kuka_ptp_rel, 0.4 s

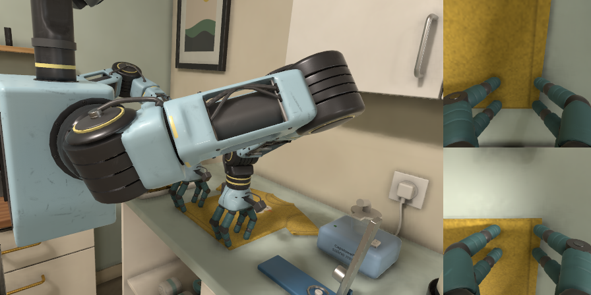R joints 115 30 -129 114 -79 58 74, 406 -107 896, 0 0 -100, -100 0 0, 43, tips 19 -30 132, 19 29 131, -19 29 131, -19 -30 132. L joints 109 32 -122 113 97 -64 75, 406 100 896, 0 0 -100, -100 0 0, 43, tips 19 30 131, 19 -30 131, -19 -30 131, -19 30 131. Torso joints 694. Base. Camera -47 -575 1288, 62 74 -25, 78 -63 8

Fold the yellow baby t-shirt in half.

R: PTP_REL {A1 0.10, A2 0.01, A3 0.07, A4 0.08, A5 0.06, A6 0.08, A7 0.05}
R: GRIP(12.1)
R: SET_thumb({thumb_x 0.0, thumb_y 13.5, thumb_z -3.5})
R: SET_index({index_x 0.0, index_y -19.0, index_z -5.2})
R: SET_middle({middle_x 0.0, middle_y -20.0, middle_z -5.3})
R: SET_ring({ring_x 0.0, ring_y 18.7, ring_z -5.1})
L: GRIP(6.8)
L: SET_thumb({thumb_x 0.0, thumb_y -15.8, thumb_z -4.2})
L: SET_index({index_x 0.0, index_y 21.6, index_z -6.0})
L: SET_middle({middle_x 0.0, middle_y 21.6, middle_z -6.0})
L: SET_ring({ring_x 0.0, ring_y -23.2, ring_z -6.2})
